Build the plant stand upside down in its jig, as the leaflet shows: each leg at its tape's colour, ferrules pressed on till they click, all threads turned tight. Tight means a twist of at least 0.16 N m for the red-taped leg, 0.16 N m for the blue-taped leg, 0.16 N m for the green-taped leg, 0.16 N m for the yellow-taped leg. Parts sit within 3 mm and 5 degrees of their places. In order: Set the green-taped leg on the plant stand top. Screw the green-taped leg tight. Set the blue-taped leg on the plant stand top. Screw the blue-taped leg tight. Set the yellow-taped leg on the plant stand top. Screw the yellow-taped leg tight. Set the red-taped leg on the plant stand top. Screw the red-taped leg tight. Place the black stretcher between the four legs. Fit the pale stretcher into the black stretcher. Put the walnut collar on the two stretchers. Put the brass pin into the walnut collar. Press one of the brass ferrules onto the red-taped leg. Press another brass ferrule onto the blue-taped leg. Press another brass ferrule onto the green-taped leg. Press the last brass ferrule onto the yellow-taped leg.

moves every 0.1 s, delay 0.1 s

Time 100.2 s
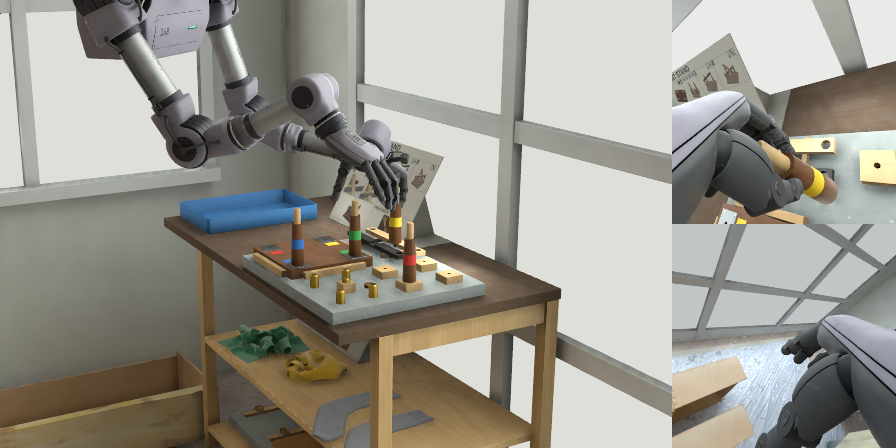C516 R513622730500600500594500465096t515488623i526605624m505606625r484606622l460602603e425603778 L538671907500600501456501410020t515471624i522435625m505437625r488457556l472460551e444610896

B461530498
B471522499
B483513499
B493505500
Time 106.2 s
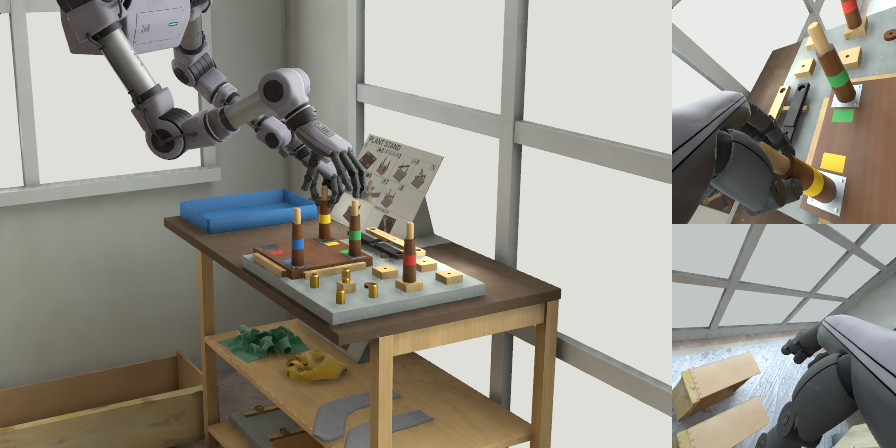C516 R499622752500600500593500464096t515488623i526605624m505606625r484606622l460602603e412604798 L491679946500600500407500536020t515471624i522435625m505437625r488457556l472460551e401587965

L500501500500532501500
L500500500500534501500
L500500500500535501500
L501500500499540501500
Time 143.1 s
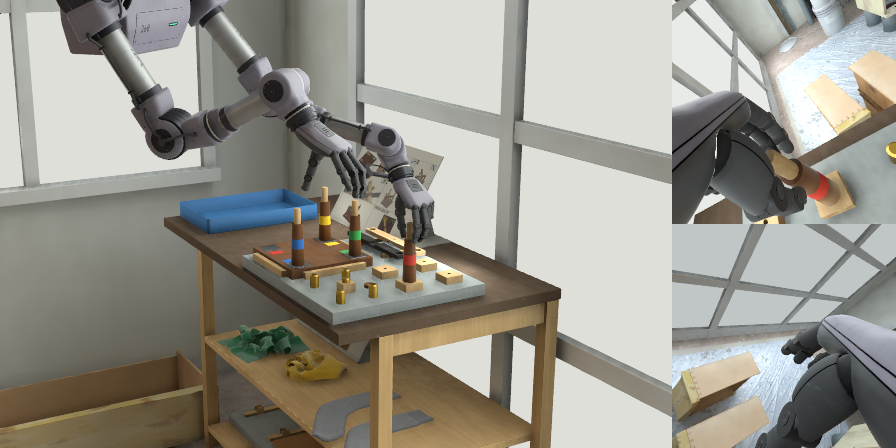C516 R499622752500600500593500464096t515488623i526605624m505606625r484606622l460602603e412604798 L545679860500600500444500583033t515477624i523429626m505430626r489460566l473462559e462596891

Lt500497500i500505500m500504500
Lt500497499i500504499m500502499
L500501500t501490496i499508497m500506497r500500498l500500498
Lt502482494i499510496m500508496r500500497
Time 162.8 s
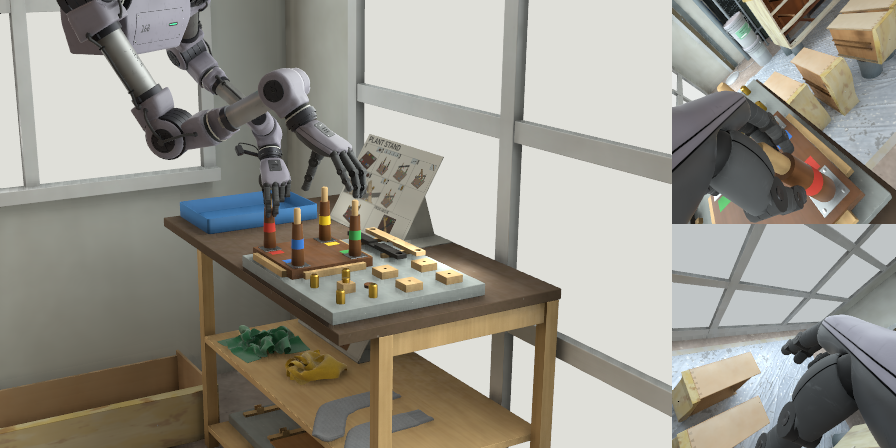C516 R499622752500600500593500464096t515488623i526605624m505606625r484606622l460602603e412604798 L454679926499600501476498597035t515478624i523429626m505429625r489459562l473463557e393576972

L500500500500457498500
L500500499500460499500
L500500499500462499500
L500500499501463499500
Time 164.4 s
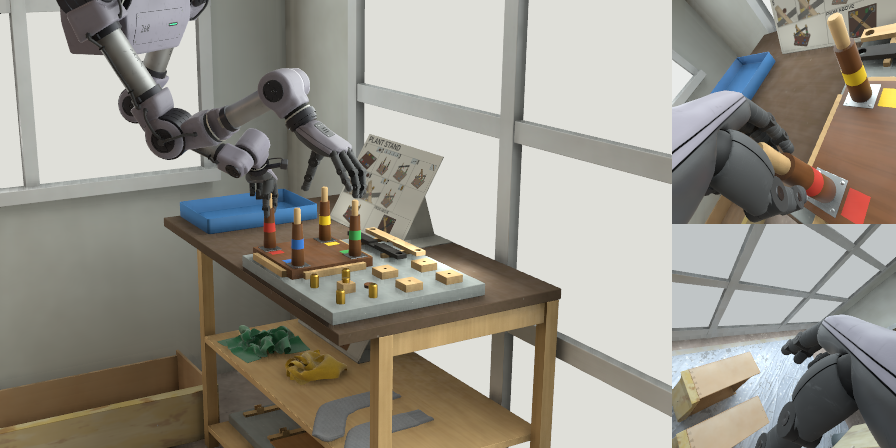C516 R499622752500600500593500464096t515488623i526605624m505606625r484606622l460602603e412604798 L454680926501600499496499400035t515478624i523429626m505429625r489460566l473463559e375606914

L500499500501452502500
L500499500501474502500
hold
hold
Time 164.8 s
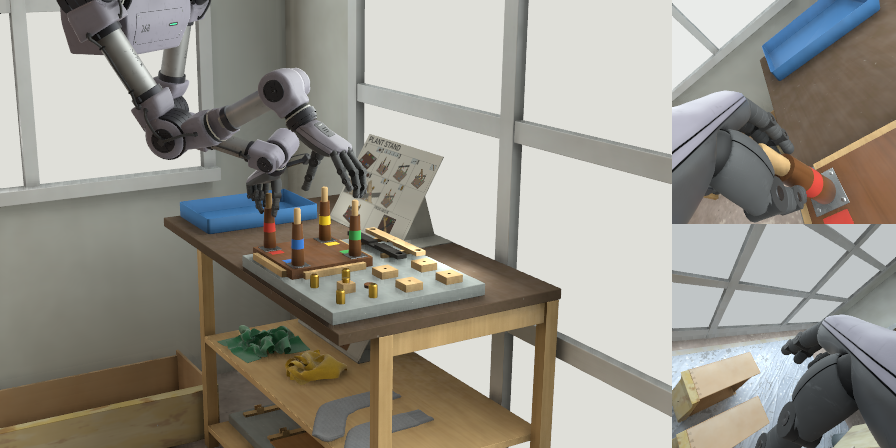C516 R499622752500600500593500464096t515488623i526605624m505606625r484606622l460602603e412604798 L454679926501600500555500417035t515478624i523429626m505429625r489460566l473463559e390611915

hold
Lt500497500i500503500m500502500
Lt500494500i499506500m500506500
Lt500491500m500504500
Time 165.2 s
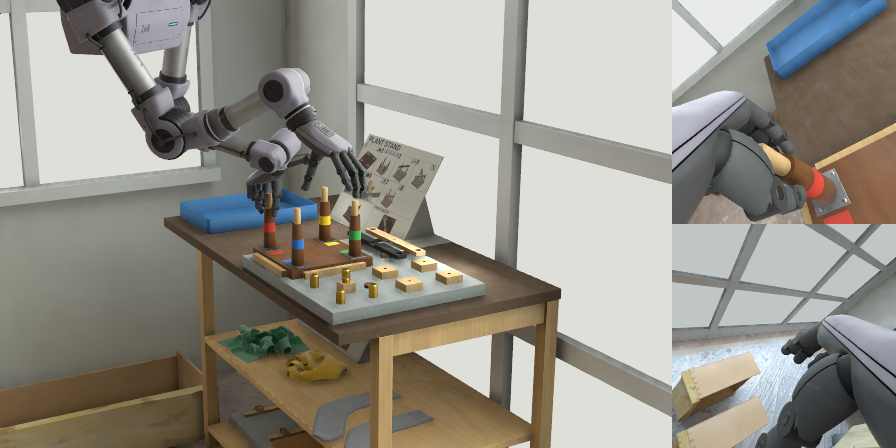C516 R499622752500600500593500464096t515488623i526605624m505606625r484606622l460602603e412604798 L454679926500600501557501418033t515478624i523429626m505429625r489460566l473463559e391611915

L500500500500501500500t500496500i499506500m500504500
L500500500500502500500t500501500i500505500m500504500
L499500500500503500500i500501500
L500500500500511500500t500493498i500504498m500501499
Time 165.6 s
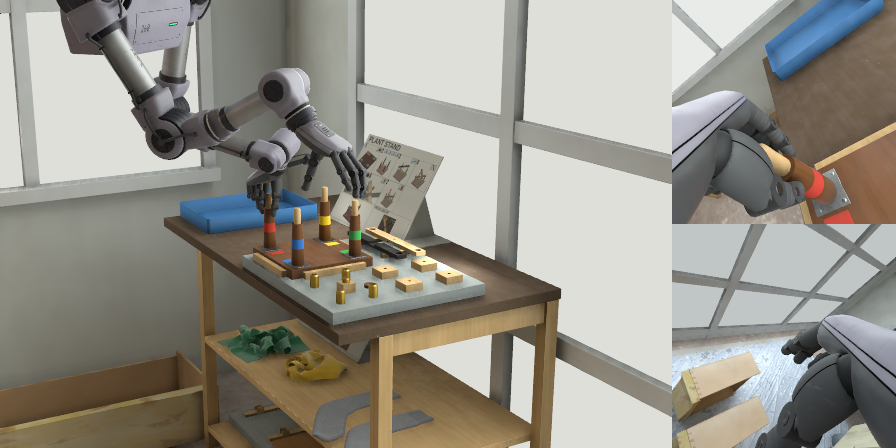C516 R499622752500600500593500464096t515488623i526605624m505606625r484606622l460602603e412604798 L454679926500600501556501417024t515475625i522435626m505436625r489460566l473463559e390611915

L500501499500522500500t501482496i499508498m500504498r500500498l500500498
L500501500500537500500t502477493i499511497m500507497r500500497
L500500500499550500500t501481495i499510497m500506498r500500497l500500497
L500500501500556500500t501480494i499512496m500508497r500500497
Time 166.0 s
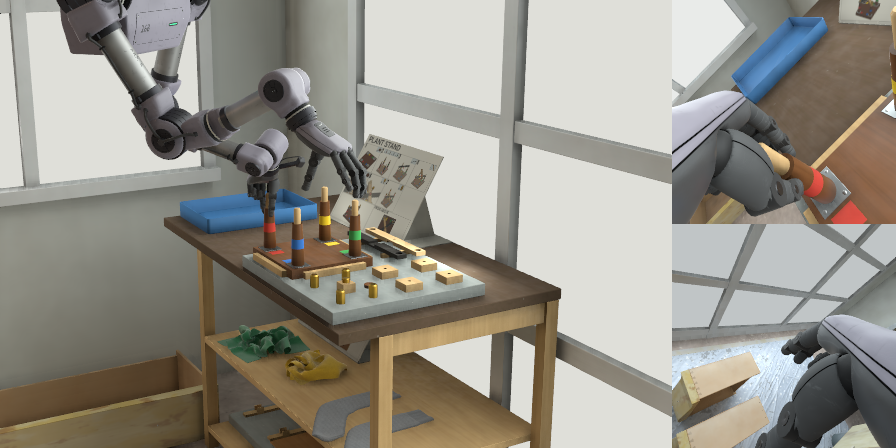C516 R499622752500600500593500464096t515488623i526605624m505606625r484606622l460602603e412603798 L454679925500600500528500404021t515471624i522435626m505436625r489460564l473463558e384609913

L500500501500558499500t502478493i499513496m500509497r500500497l500500498
L499500500500558499500t502476492m500509496r500500497l500500498
L499500500499558499500r500499497l500500498
L500500501499557499500r500499497l500499498
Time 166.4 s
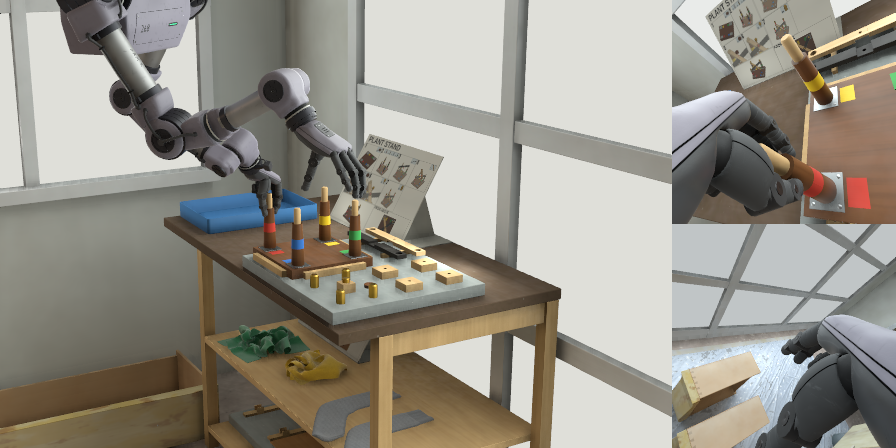C516 R499622752500600500593500464096t515488623i526605624m505606625r484606622l460602603e412603798 L454679925499600501440500420020t515471624i522436626m505437625r489460560l473463555e367601920

L500500501499557499500
L500500500499556500500r500499498l500499498
L500500500499553500500
L500500500499547500500
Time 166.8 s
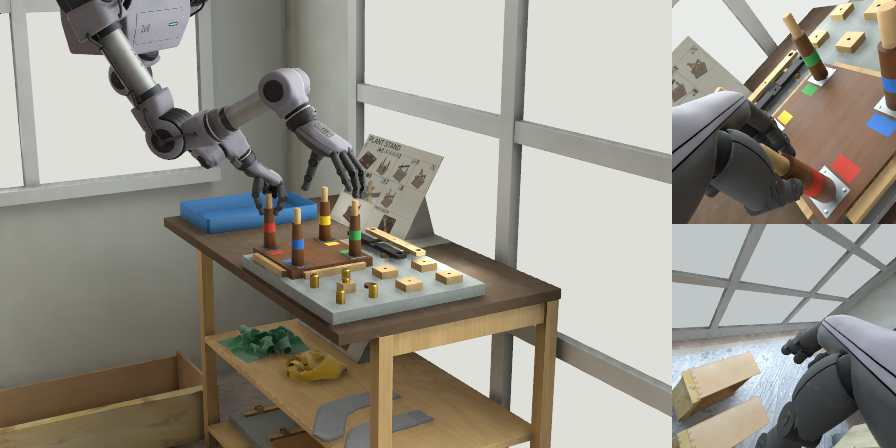C516 R499623752500600500593500464096t515488623i526605624m505606625r484606622l460602603e412603798 L454679925499600501401499489020t515471624i522436626m505437624r488458557l473461553e363590939

L500500501499541500500r500499499l500499499
L500500501499538500500
L500500501499538500500
L500500501499539500500
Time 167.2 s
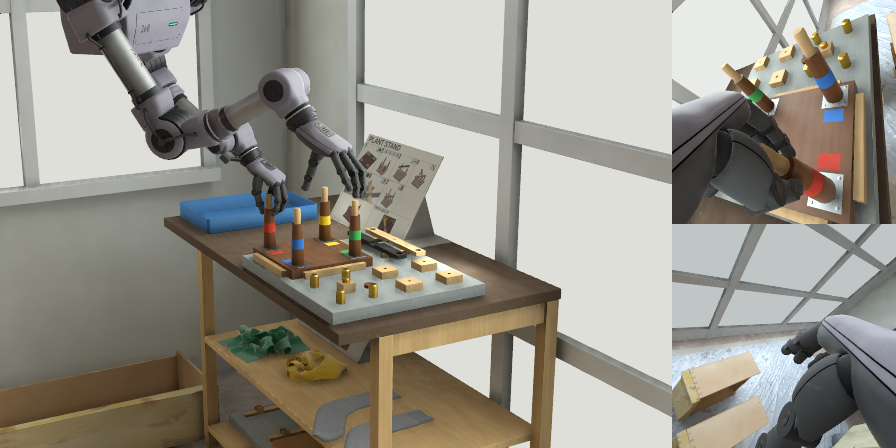C516 R499622752500600500593500464096t515488623i526605624m505606625r484606622l460602603e412604798 L454679926500600500412500548020t515471624i522436626m505437624r488457555l472460551e370583955

L500500500500539501500
L500500500500543501500
L500500500499545501500
L500500500499549501500
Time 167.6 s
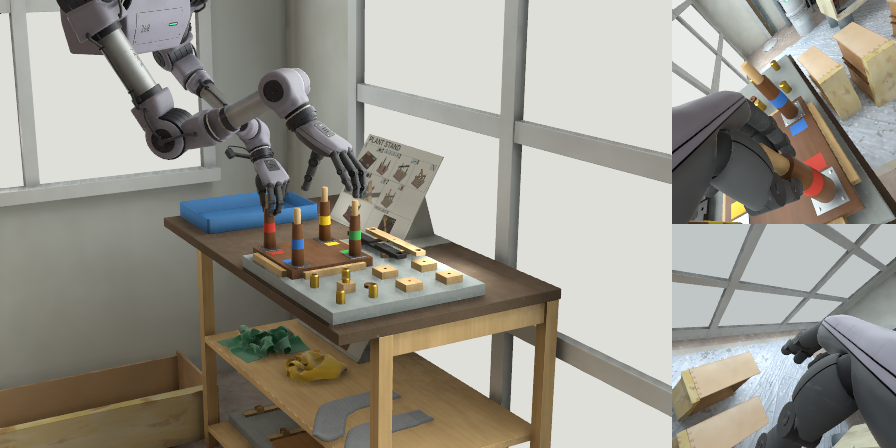C516 R499622752500600500593500464096t515488623i526605624m505606625r484606622l460602603e412603798 L454679926500600501454499589020t515471624i522435626m505436624r488457555l472460551e386577969

L500500500499553501500
L500500500499556502500
L500500499500558502500
L500500499500558501500
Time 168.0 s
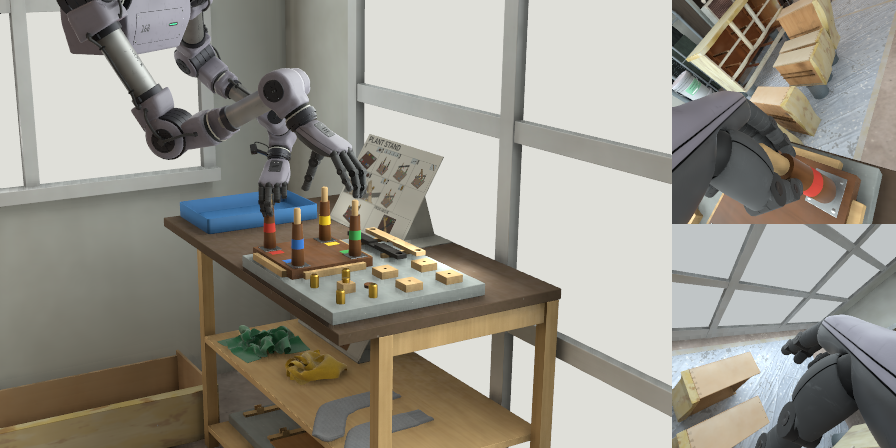C516 R499622752500600500593500464096t515488623i526605624m505606625r484606622l460602603e412604798 L454680926500600500519500598020t515471624i522436626m505436624r488457555l472460551e402581970

L500500499500558501500
L500500500500557501500
L500500500501557501500
L500500499501546501500
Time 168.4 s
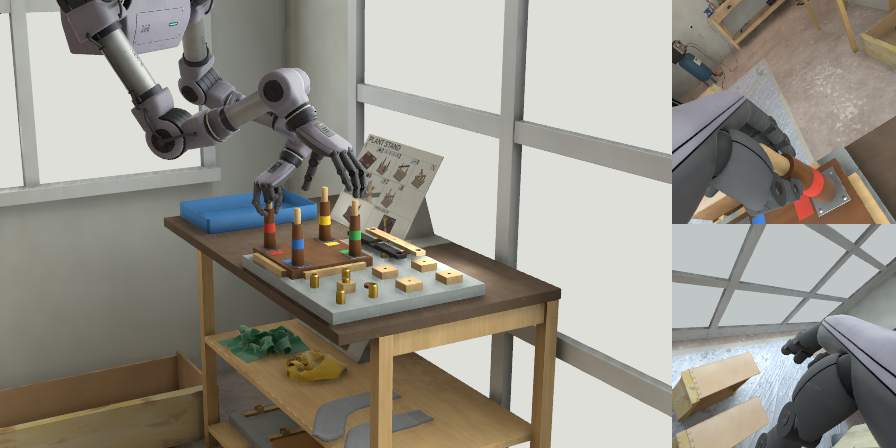C516 R499622752500600500593500464096t515488623i526605624m505606625r484606622l460602603e412604798 L454679926501600499586500551020t515471624i522436626m505436624r488457555l472460551e406598953

L500500499502525502500
hold
hold
L499500500500500500500t502483495i499511497m500506498l500499499
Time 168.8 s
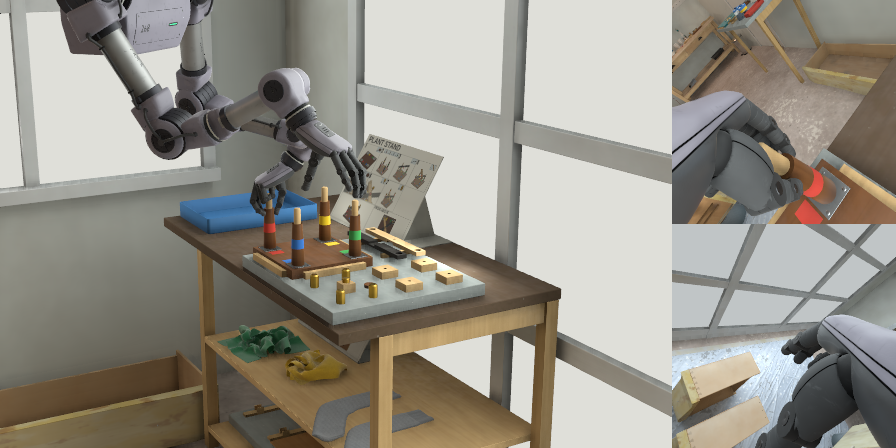C516 R499622752500600500593500464096t515488623i526605624m505606625r484606622l460602603e412604798 L454679926499600500599501511020t515471624i522436626m505437624r488457555l472460551e406606939

Lt502484495i499510497m500505498
hold
L500500499500499500500t501491498i500506499m500503499
L500500500500498500500t500499500i500501500m500501500
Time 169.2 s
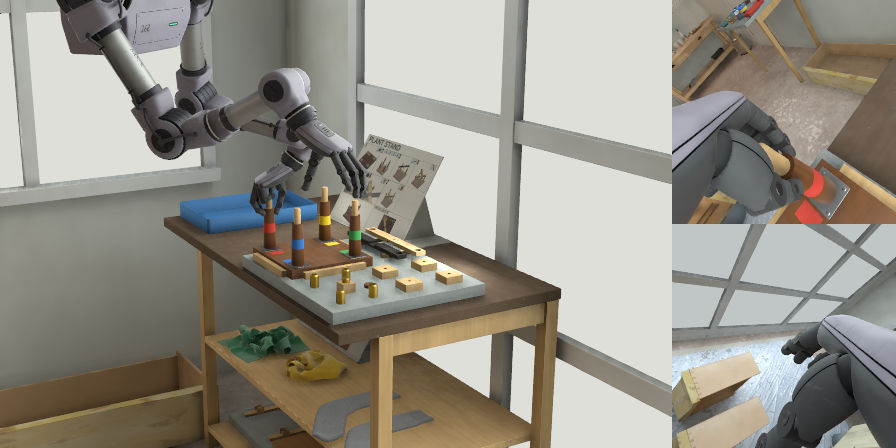C516 R499622752500600500593500464096t515488623i526605624m505606625r484606622l460602603e412604798 L454679926499600500599501511021t515472624i522435626m505436624r488457555l472459550e406606939

L500500500500492500500t499500500i500499500m500499500
L500500500500480500500t500500499
L500500500500467500500t500500499i500499500m500499500
L499500500500455500500t501500500i500499500m500499500
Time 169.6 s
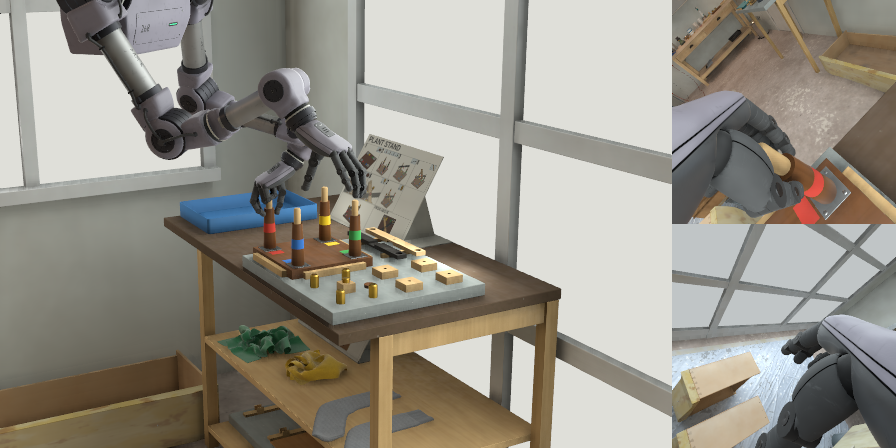C516 R499622752500600500593500464096t515488623i526605624m505606625r484606622l460602603e412604798 L454680925500600500597500525024t515473624i522434626m505435625r488457555l472459550e406604943

L499500500499448499500t501504501i500496500m500496500
L499499501499444499500t501505500i501494499m500494500r500502505l500501504
L500499500499443500500t500504500i500496499r500501505l501503505
L500500500499443500500t500501500r500501505l501502506
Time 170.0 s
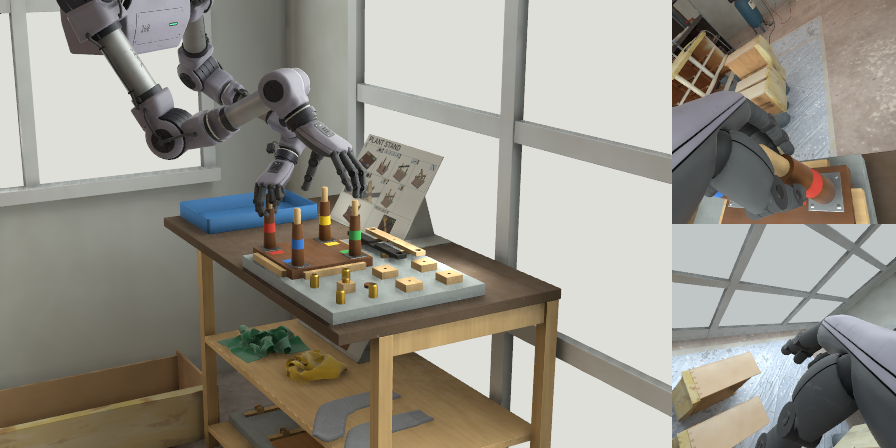C516 R499622752500600500593500464096t515488623i526605624m505606625r484606622l460602603e412604798 L454680926500600501557499582031t515477625i523430626m505431625r488458557l472460551e405590962

L500500500499444499500r500501506l500501505
L499500501500443499500
L500500500500446499500r500501504l500500502
L500500499499451498500
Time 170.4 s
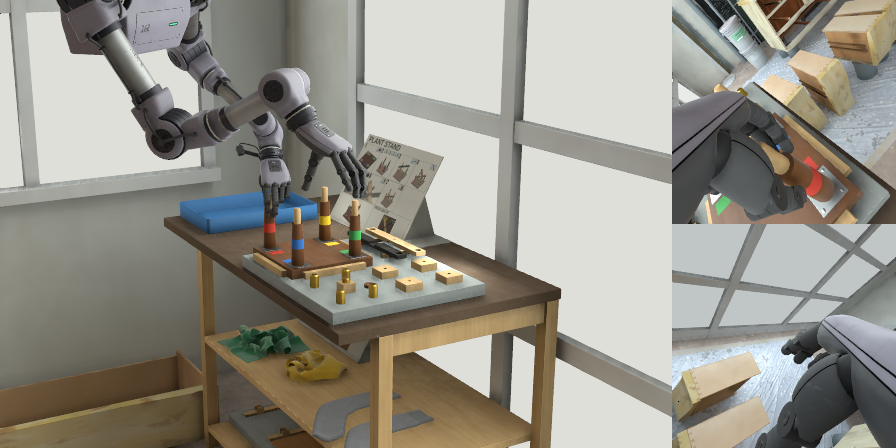C516 R499622752500600500593500464096t515488623i526605624m505606625r484606622l460602603e412604798 L454680926498600501468498595035t515478625i523428625m505429625r489460565l473462558e396577972

L500499499500456498500
L500499499500459498500
L500500499500461498500
L500500499501462499500
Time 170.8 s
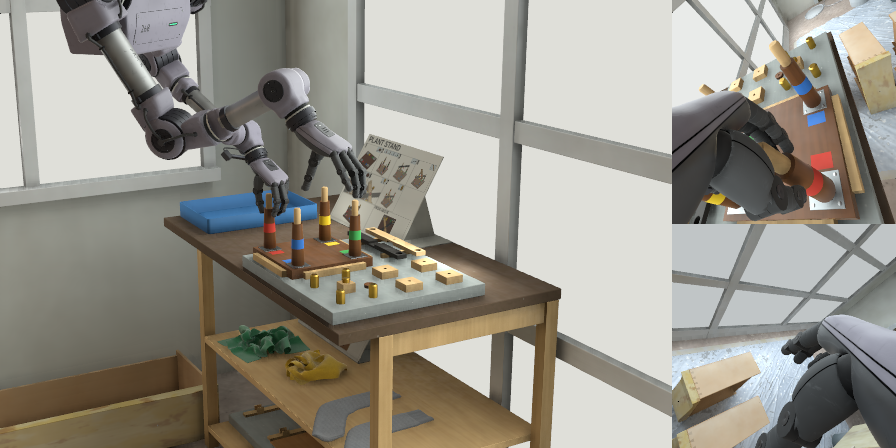C516 R499622752500600500593500464096t515488623i526605624m505606625r484606622l460602603e412604798 L454680926498600500422499563034t515478625i523428625m505429625r489460566l473462559e377580963

L500500499501463499500
L500500498501462498500
L500501498501461499500
L500501499501455499500
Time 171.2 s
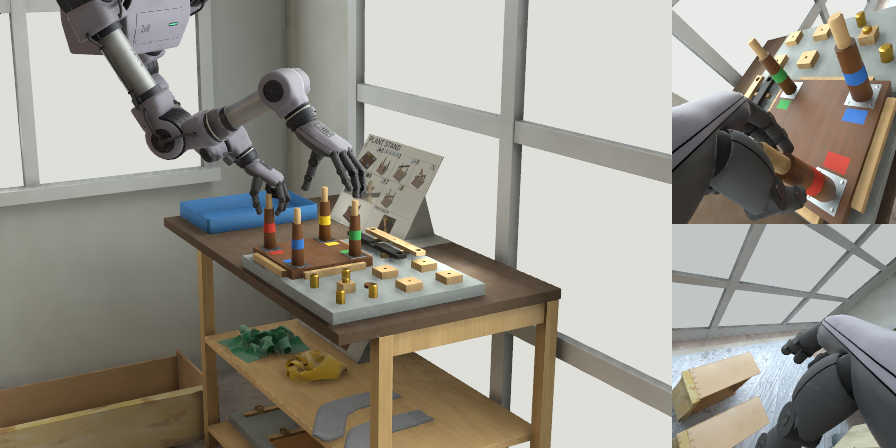C516 R499622752500600500593500464096t515488623i526605624m505606625r484606622l460602603e412604798 L454679926499600500400499506035t515478625i523428625m505429625r489460566l473462559e366586948

L501500500501448499500
L501499499501445499500
L501499499501444500500
L500500500501443500500
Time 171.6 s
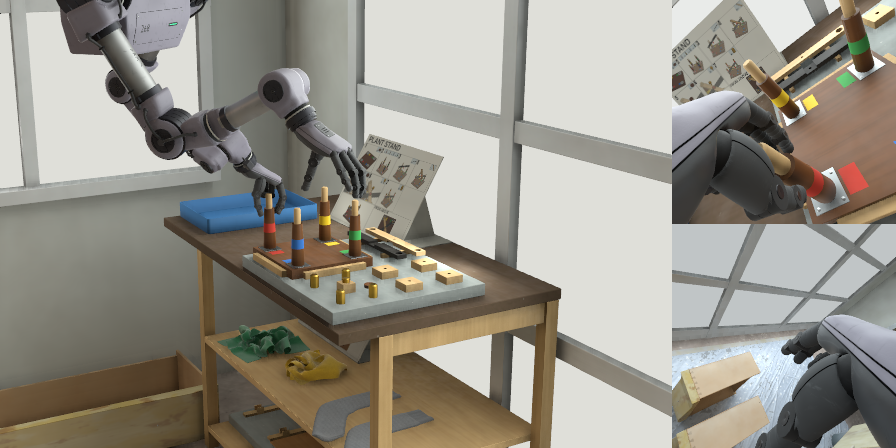C516 R499623752500600500593500464096t515488623i526605624m505606625r484606622l460602603e412604798 L454679926500600499423500436035t515478625i523428625m505429625r489460566l473462559e362594930

L500501500501445501500
L500500500501444501500
L501500499501444501500
L501500499501443501500
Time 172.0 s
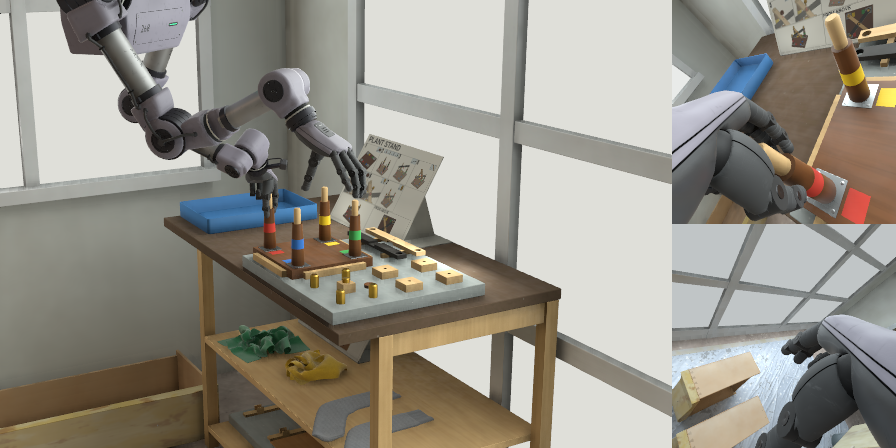C516 R499622752500600500593500464096t515488623i526605624m505606625r484606622l460602603e412604798 L454680926501600499494499400034t515478625i523428625m505429625r489460566l473462559e373605915

L501499500501446502500
L500499500500465502500
L500499500
L499500500500498501500
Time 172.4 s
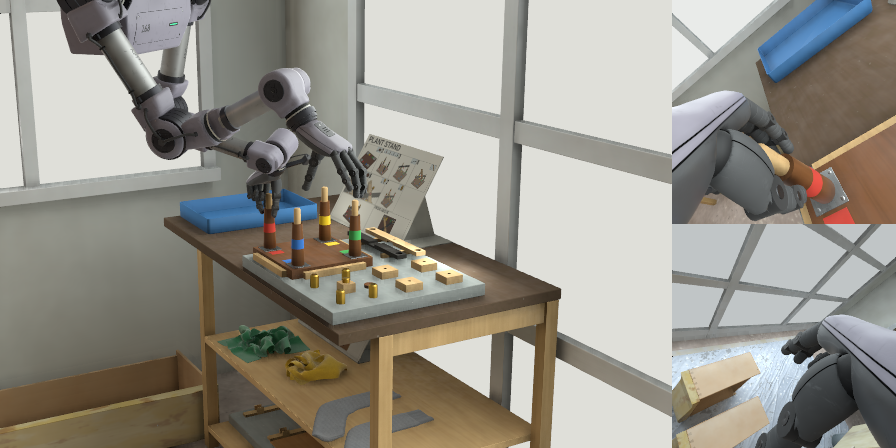C516 R499622752500600500593500464096t515488623i526605624m505606625r484606622l460602603e412604798 L454680926501600500553499416034t515478625i523428625m505429625r489460566l473462559e389611915

hold
Lt500498500
Lt500494500i500504501m500504501
Li499507501m500507501
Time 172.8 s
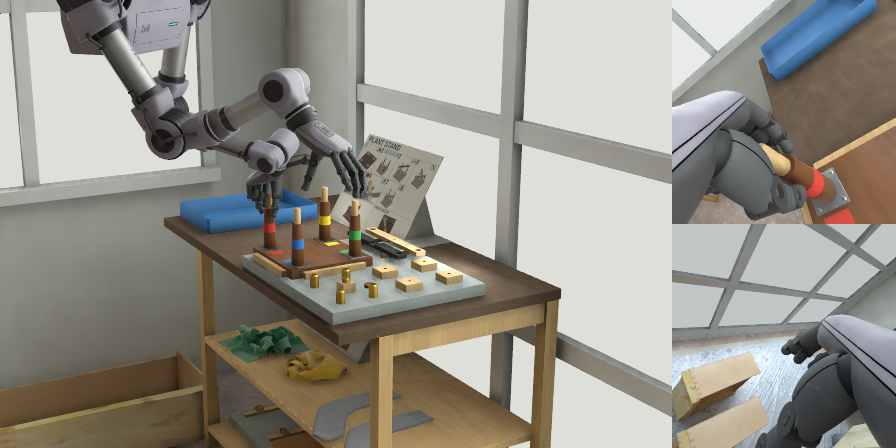C516 R499622752500600500593500464096t515488623i526605624m505606625r484606622l460602603e412604798 L454679926500600500554500416033t516477625i523428625m505429625r489460566l473462559e390611915

Lt499495500i500505500m500505500
L500500500500501500500t499500500i499506500m500505500
L500500500500502500500t500495499i500504499m500502499
L500500500500503500500t501486496i499508498m500506498r500499498l500500499
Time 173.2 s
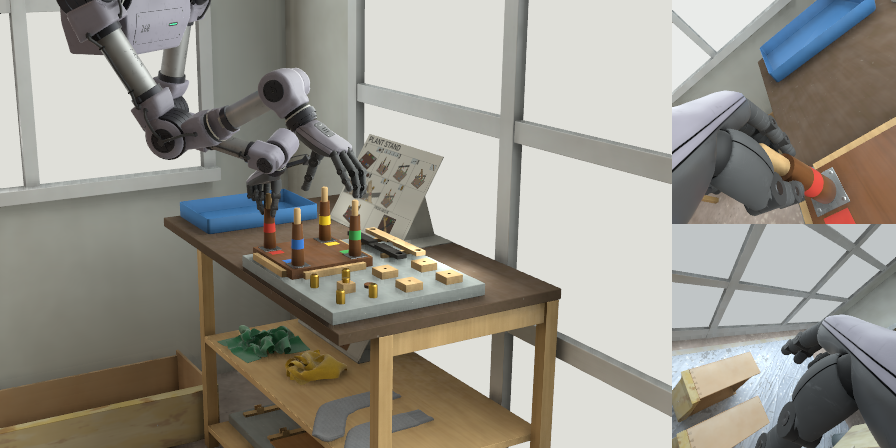C516 R499622752500600500593500464096t515488623i526605624m505606625r484606622l460602603e412604798 L454679926500600500553500415024t515474625i522435626m505435626r489460566l473462559e390611915

L500500500500510500500t502477493i499512496m500509496r500500497l500500497
L500500500500520500500t503475491i499513495m500510495r500500497
L500500500500535500500i499514495m500511495r500500497l500500498
L500500500500548500500r500500497l500500498
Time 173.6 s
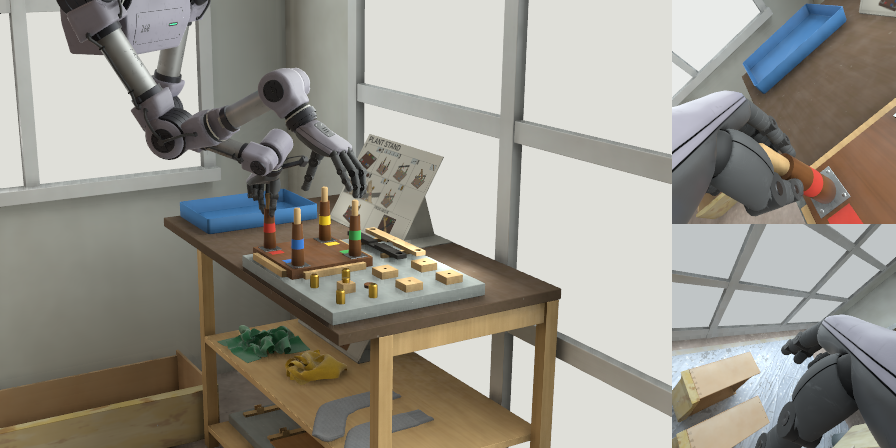C516 R499622752500600500593500464096t515488623i526605624m505606625r484606622l460602603e412604798 L454680926500600500534500406020t515471624i522436625m505436625r489460563l473462556e386610914

L500500500500556500500t502476492i499514496m500511496r500500497l500500498
L500500500500558499500r500500497l500500498
L500500501500557499500
L499500501500557499500i499513496r500499497l500499498
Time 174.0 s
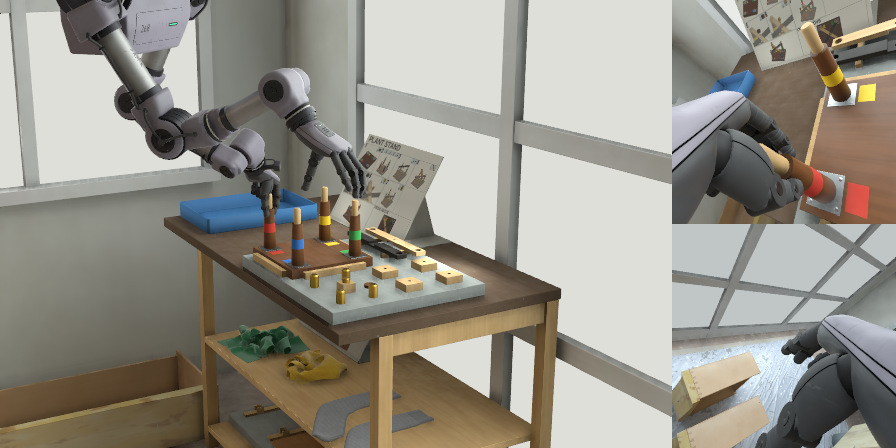C516 R499622752500600500593500464096t515488623i526605624m505606625r484606622l460602603e412603798 L454680925499600500466500406020t515471624i522436625m505437625r489460560l473462554e371603917

L500500500499557499500
L500500500499556500500
L500500501499554500500t502477492i499512496m500509496r500499499l500499499
L500500500499551500500
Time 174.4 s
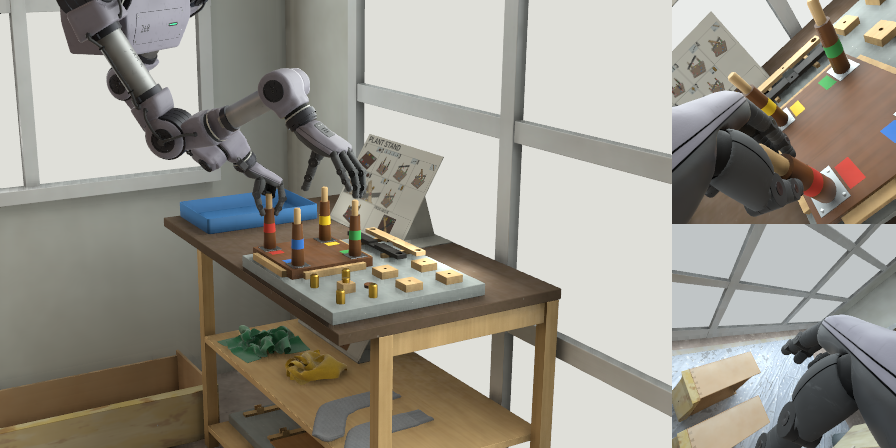C516 R499623752500600500593500464096t515488623i526605624m505606625r484606622l460602603e412603798 L454680925499600501405499470020t515471624i522436626m505437625r488459557l473461552e362593934

L500499501499547500500r500498499l500499499
L500499501499541500500
L500500501499538500500
L500500501499538500500
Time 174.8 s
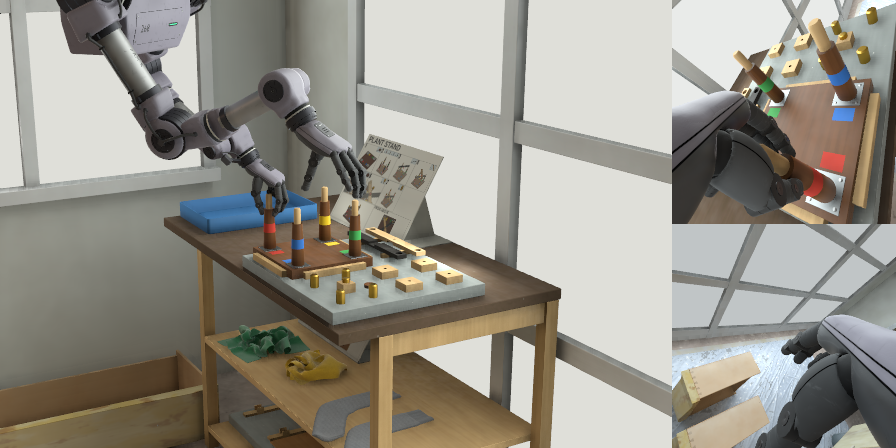C516 R499622752500600500593500464096t515488623i526605624m505606625r484606622l460602603e412604798 L454680926499600501404499528020t515471624i522436626m505437625r488457556l472460551e367585950

L500500501499539500500
L501500501500541501500
L501500500500544501500
L500500500499547501500
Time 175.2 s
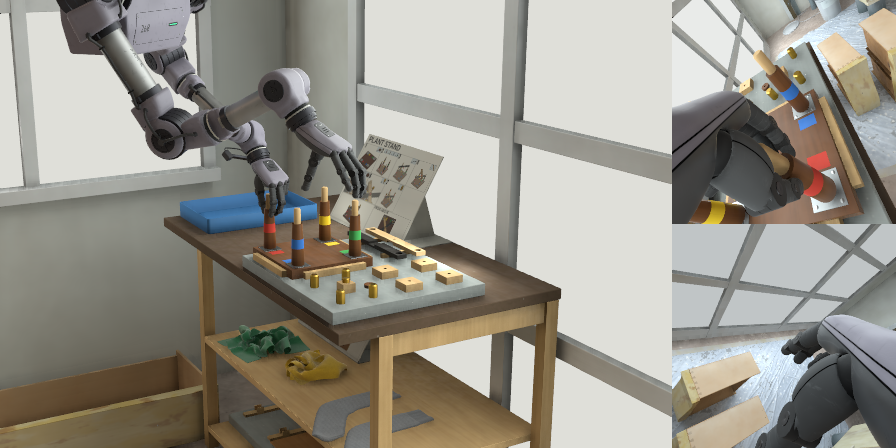C516 R499622752500600500593500464096t515488623i526605624m505606625r484606622l460602603e412603798 L454680926500600501434499575020t516471624i522435626m505437625r488457555l472460551e381579966

L500500500499550501500t502476492i499514496m500510496
L500500500499553501500m500511496
L501499500499557502500
L501500499500558502500
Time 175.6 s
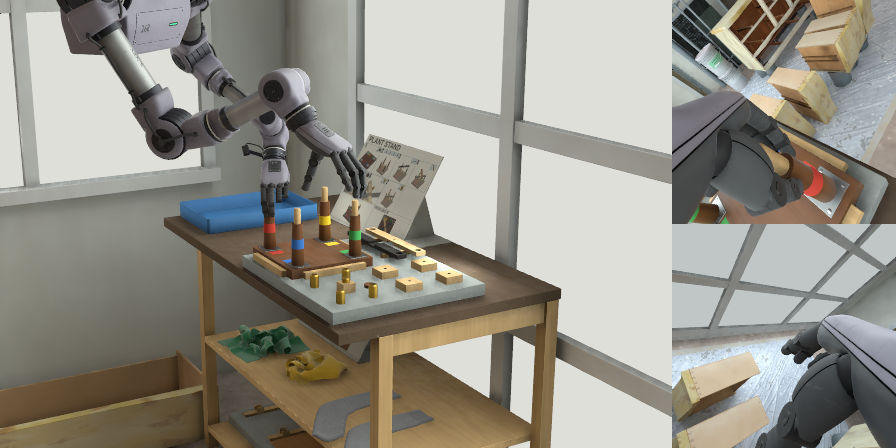C516 R499622752500600500593500464096t515488623i526605624m505606625r484606622l460602603e412604798 L454680926501600501510499599020t516471624i522436626m505436625r488457555l472460551e399579971

L500500499500557501500
L500500500500557501500t501477493i499513496m500510496
L500500500501557501500
L501500500501556501500t501478493i499512496m500509496
